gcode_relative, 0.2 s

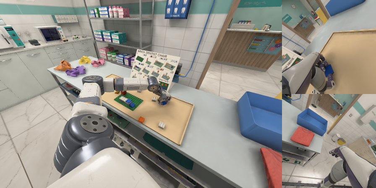R 351 -486 308, 0 0 -100, 100 0 0, 96, tips 15 -12 123, 21 106 124, 4 106 125, -13 107 122, -28 104 102. L 554 364 8, 0 0 -100, -97 24 0, 15, tips 17 -26 106, 17 -69 106, 6 -44 71, -10 -40 62, -21 -39 56. Base. Head 52 39. Camera 103 67 517, 48 61 -63, 78 -62 0

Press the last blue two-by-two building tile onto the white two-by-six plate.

T2 G91 G1 X-5.4 Y4.0 Z22.6 A0.0 B0.0 C0.0 S0.0
T2 M100 (thumb) 0.3 -1.5 -0.6
T2 M100 (index) 0.1 1.0 -0.2
T2 M100 (middle) 0.0 0.0 -1.1
T2 M100 (ring) 0.1 0.1 -1.6
T2 M100 (little) -0.3 0.0 -0.9
